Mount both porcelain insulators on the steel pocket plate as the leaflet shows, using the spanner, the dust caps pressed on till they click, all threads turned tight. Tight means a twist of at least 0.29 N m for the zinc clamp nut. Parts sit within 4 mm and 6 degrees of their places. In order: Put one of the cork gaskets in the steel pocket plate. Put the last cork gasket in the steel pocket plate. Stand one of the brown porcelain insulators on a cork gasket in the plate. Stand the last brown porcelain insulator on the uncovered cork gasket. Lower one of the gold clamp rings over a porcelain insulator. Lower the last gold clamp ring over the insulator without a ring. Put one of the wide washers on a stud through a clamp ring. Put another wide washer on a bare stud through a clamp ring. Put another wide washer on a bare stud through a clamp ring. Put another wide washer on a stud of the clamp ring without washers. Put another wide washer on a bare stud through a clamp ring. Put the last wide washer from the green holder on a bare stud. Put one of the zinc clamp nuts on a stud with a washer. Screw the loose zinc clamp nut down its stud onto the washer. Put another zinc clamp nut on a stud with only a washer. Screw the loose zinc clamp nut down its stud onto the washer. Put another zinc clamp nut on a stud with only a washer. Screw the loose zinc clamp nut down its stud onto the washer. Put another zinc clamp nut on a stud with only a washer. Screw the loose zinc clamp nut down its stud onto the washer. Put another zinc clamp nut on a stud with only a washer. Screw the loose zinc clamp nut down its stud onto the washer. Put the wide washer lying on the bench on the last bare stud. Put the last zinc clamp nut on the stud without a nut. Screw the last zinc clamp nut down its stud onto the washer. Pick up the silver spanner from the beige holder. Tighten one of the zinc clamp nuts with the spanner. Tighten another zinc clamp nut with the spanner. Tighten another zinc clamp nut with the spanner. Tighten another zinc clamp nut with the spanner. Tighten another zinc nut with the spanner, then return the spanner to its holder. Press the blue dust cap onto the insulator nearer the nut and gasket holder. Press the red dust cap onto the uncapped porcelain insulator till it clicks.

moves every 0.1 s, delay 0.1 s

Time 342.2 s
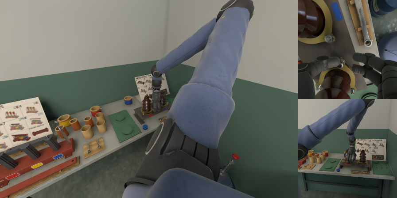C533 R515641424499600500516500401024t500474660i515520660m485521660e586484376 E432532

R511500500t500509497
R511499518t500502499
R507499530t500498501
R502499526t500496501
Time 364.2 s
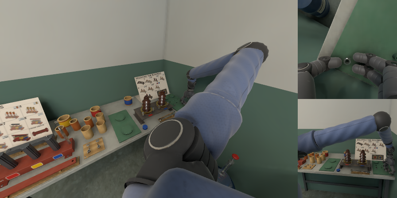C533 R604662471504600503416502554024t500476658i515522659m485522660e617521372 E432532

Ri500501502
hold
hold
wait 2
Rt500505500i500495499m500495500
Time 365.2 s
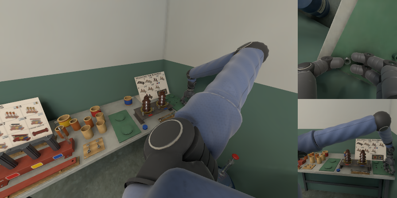C533 R604662471505600503416502554012t500481658i515516660m485516660e616520372 E432532

Rt500503500i500495500m500495500
Rt500503500i500495500m500495500
Rt500504500i500495500m500495500
Rt500504500i500495500m500495500
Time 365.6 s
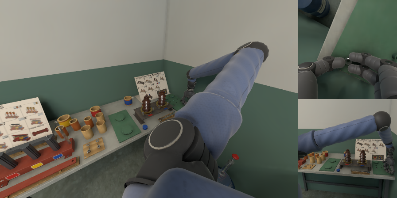C533 R604662471505600503416502554004t500484659i515511660m485511660e616520372 E432532

R499499499t500499500i500499500m500499500
R500500499t500501498i500499498m500498498
Rt500503498i500498498
hold
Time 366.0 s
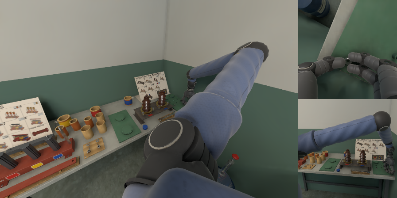C533 R604662471505600503416502554004t500484658i515511660m485511660e616520372 E432532

Ri500497499m500497499
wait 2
R499494499
R497489498
R488479491500498501500
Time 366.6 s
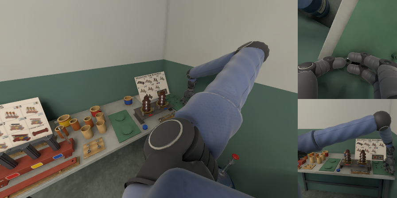C533 R603659470504600503416502554003t500485658i515511660m485510660e617519371 E432532

R477470482500496501500
R466466472500494501500
R456466466499492501500
R453467464498492501500
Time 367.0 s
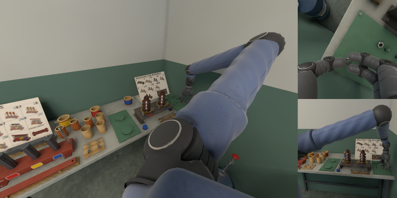C533 R590646460503600504411501546003t500485658i515511660m485510660e620509362 E432532

R453468464498492502500e503487488
R453468464498492502500e503490489
R452468463497492502500
R450472463497491502500
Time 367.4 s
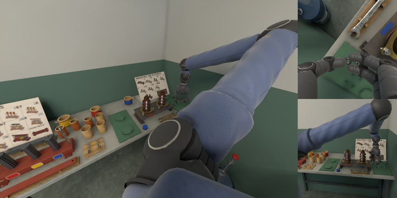C533 R567630442501600502406500534003t500485658i515511660m485510660e622502355 E432532

R446478464498491502500
R442487466498491501500
R440495467498492500500
R439499468499492501500e488511523
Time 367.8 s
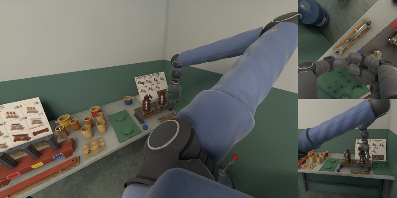C533 R542626427501600501402500521003t500485658i515511660m485510660e619499357 E432532

R438500468499491501500e488514526
R440500467499492501500e483513529
R439500468499492501500e479514533
R439501472499491500500e474519540
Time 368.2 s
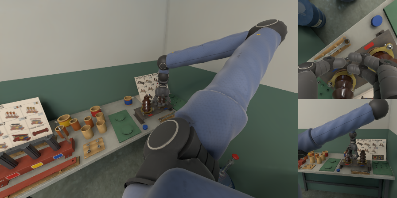C533 R516626413500600502400500508003t500485658i515511660m485510660e612504369 E432532

R437504478499491500500
R439511496
R444516513499498501500
R459515517e466522533
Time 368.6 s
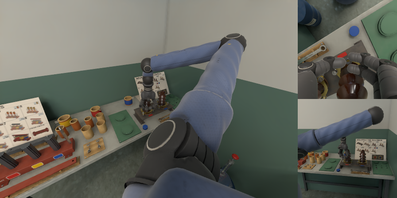C533 R493631412500600500400500501003t500485658i515511660m485510660e595517390 E432532

R475509513e476506518
R489503506e488499507
hold
hold
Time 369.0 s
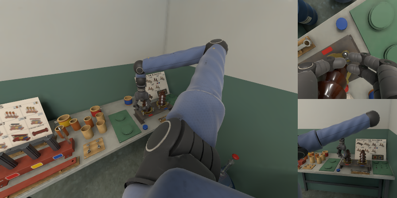C533 R486633416500600500400500501003t500485658i515511660m485510660e589518395 E432532

R501498499
hold
R501501499e497498500
R502502499e497493499
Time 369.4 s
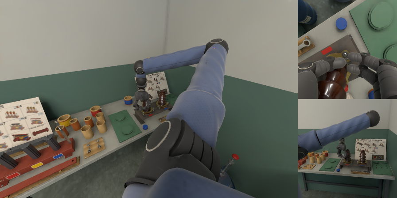C533 R486634416500600500400500501003t500485658i515511660m485510660e588517394 E432532

R502503499e497491498
R502503499e497492498
R502504499e497494499
R501503499e498497500
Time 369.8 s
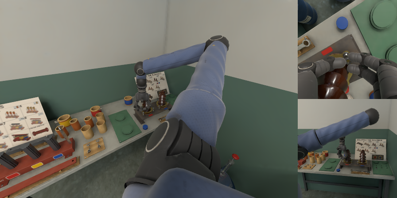C533 R487637416500600500400500501003t500485658i515511660m485510660e587514394 E432532

R502504498t500502500m500496498
R502504498
R502504499
R501504499
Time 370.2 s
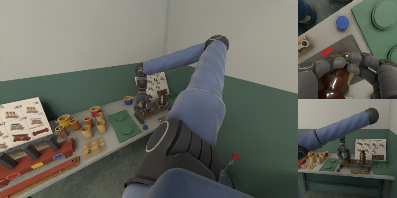C533 R488639416500600500400500501003t500485659i515511660m485510661e587514394 E432532

R501504499
R501504499
R501503498
R500498499
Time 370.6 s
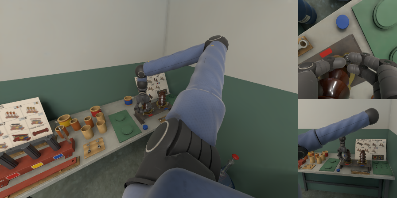C533 R488641416500600500400500501003t500485659i515511660m485510660e587514394 E432532

R500498499
hold
Rt500503498m500498498
hold
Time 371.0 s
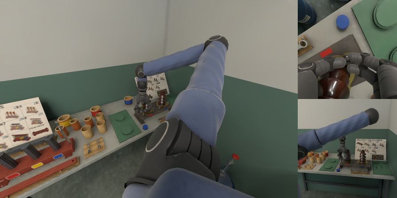C533 R488640416500600500400500501003t500485659i515511660m485510660e587514394 E432532

hold
R501498498500507500500
R501498498500515500500
R500498498500517500500
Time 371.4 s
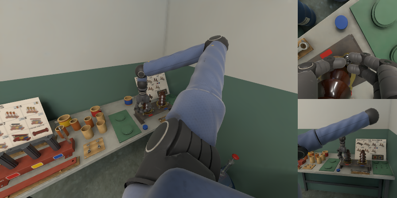C533 R488640416500600500401500516003t500485658i515511660m485510660e587515394 E432532

R500499499500517500500
R500499499500517500500
R500498498500516500500
R501497498500510500500
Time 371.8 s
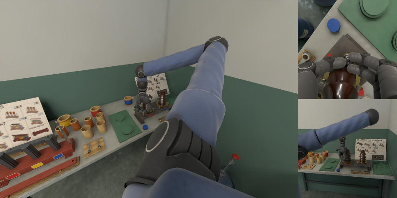C533 R488640416500600500407500538003t500485658i515511660m485510660e587516394 E432532

R501496499
R500496499
hold
hold
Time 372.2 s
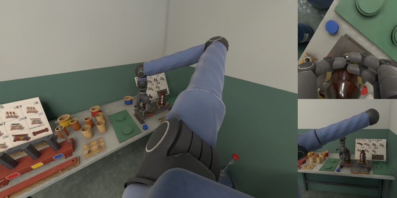C533 R488640416500600500408500540003t500485658i515511660m485510660e588515394 E432532

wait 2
R500497498
R500495498500499500500
R501495499500494500500
R501496499500489500500
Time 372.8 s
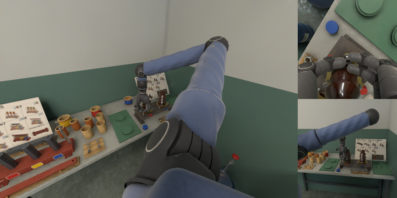C533 R488639416500600500407500536003t500485658i515511660m485510660e588515394 E432532

R500497498500486500500
R500498498500484500500
R501499499500484500500
R501499499500485500500
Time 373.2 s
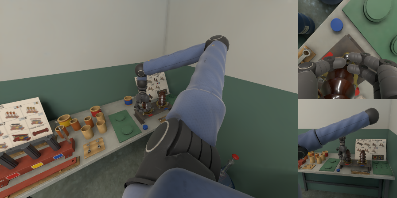C533 R488638416500600500401500517003t500485658i515511660m485510660e587514394 E432532

R501499498501488500500
R500498498501492500500
hold
hold
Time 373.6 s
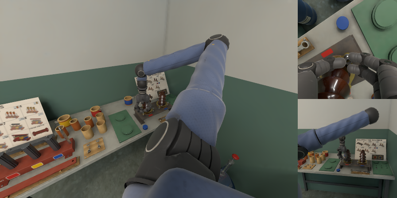C533 R488639416500600500400500501003t500485658i515511660m485510660e587513394 E432532

R501499499
hold
hold
R500500499
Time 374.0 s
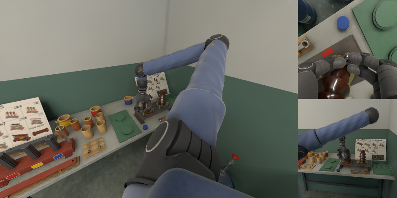C533 R488639416500600500400500501003t500485658i515511660m485510660e587513393 E432532

R500503499
R501504499
R501504498
R500504498
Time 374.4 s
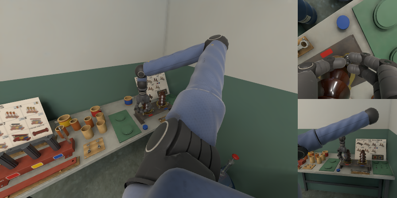C533 R488641416500600500400500501003t500485658i515510660m485510660e587514394 E432532

R500498499
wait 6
R499499499
hold
R498500499
hold
R498500498
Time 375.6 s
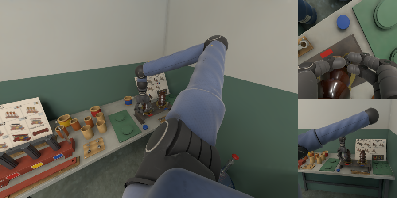C533 R488641416500600501400500501003t500484658i515510660m485510660e586514394 E432532

R499500497
hold
R500500497
hold
R501499498
R501500499
R500500499
hold
R499500499
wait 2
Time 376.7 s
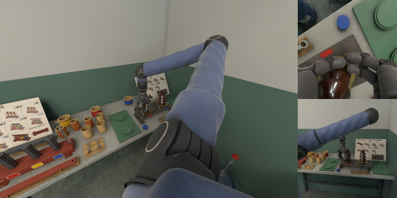C533 R488641416500600501400500501003t500485658i515510660m485510660e586514394 E432532

R499500498
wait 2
R499500498500501500500
R499500498499507500500
R499500498499514500500
R500500498500517500500
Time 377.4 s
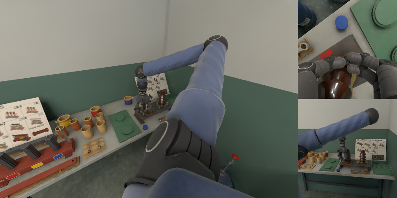C533 R488641416500600500401500512003t500484658i515510660m485510660e586514394 E432532

R500499498500517500500
R500500498500518500500
R499500497500516500500
R499500498500509500500
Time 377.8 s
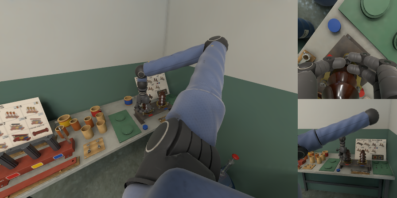C533 R488641416500600500407500537003t500485658i515510660m485510660e587515394 E432532

hold
hold
R500497498
R500496498
hold
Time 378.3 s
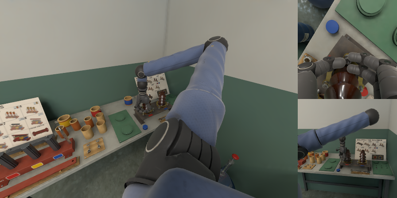C533 R488640416500600500408500539003t500484659i515510660m485510660e587515394 E432532

hold
hold
hold
hold
R500498499
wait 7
Rt500502499i500499499m500498499
Rt500501500m500499500
Rt500499500i500501500m500501500
Rt500497500i500503500m500503500
Rt500496500i500504500m500504500
Rt500493500i500510500m500509500
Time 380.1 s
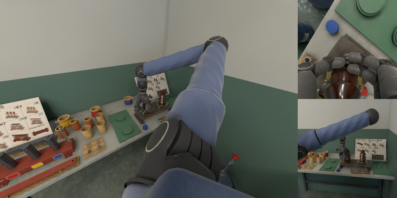C533 R488640416500600500408500539009t500481659i515513660m485513660e587515394 E432532

Rt500496500m500508500
hold
hold
hold
hold
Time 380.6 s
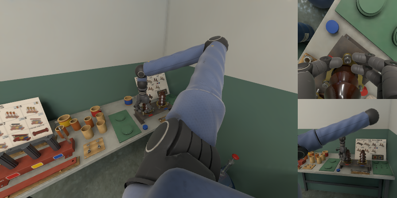C533 R488640416500600500408500539020t500478659i515520660m485520660e587515394 E432532

R500500498
hold
R499501498500501500500
R499501498
hold
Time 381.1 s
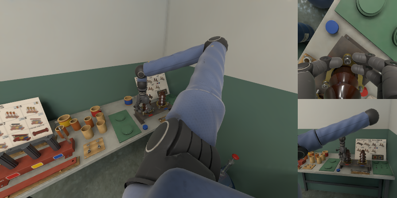C533 R487641416500600500408500540020t500478659i515520660m485520660e587516395 E432532

hold
hold
hold
R500499506503500499500
R498499511505500498500
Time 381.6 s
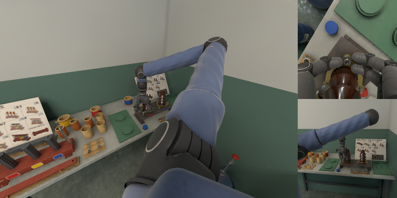C533 R487642418501600502408500540020t500478659i515520660m485520660e586516395 E432532

R496499503501500499500
R493498494497500501500
R489499490t500502499
R486499490t500504498e491502506
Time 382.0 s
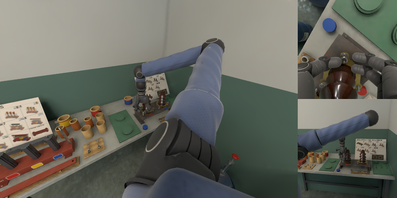C533 R485642416501600500408501540024t500474660i515520660m485520660e584518397 E432532

R483500496t500506498e486497507
R483500501t500508497e487502508
R487500497t500510497
R495500490t500510497
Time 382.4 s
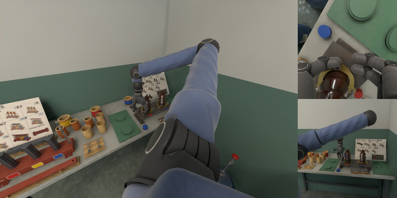C532 R480642415501600501409501540019t500478658i515520660m485520660e580518400 E432532

R510499480t500502499
R522497475t500498501
R523496482t500496501
R517498493t500497501
